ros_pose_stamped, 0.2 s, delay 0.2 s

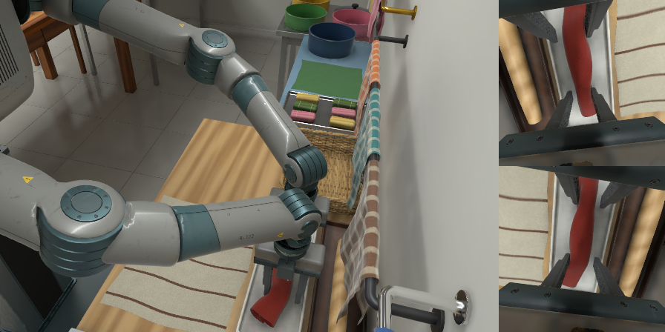R 747 -65 855, 0 0 -100, 100 0 0, 56. L 745 64 852, 0 0 -100, -100 0 0, 43. Base. Camera 764 -516 1616, -17 73 -67, 97 25 3
right_pose: {position: {x: 0.7470, y: -0.0655, z: 0.8552}, orientation: {x: -0.708, y: -0.706, z: 0.000, w: 0.001}}
right_gripper: {position: 0.0560}
left_pose: {position: {x: 0.7445, y: 0.0643, z: 0.8520}, orientation: {x: -0.708, y: 0.707, z: 0.000, w: 0.001}}
left_gripper: {position: 0.0435}
base: {forward: 0.0000, left: 0.0000, turn_left: 0.000}

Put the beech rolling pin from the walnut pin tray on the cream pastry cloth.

right_pose: {position: {x: 0.7385, y: -0.0673, z: 0.8846}, orientation: {x: -0.709, y: -0.705, z: -0.013, w: -0.012}}
right_gripper: {position: 0.0660}
left_pose: {position: {x: 0.7380, y: 0.0676, z: 0.8803}, orientation: {x: -0.708, y: 0.706, z: -0.012, w: 0.010}}
left_gripper: {position: 0.0545}
base: {forward: 0.0000, left: -0.0002, turn_left: 0.000}
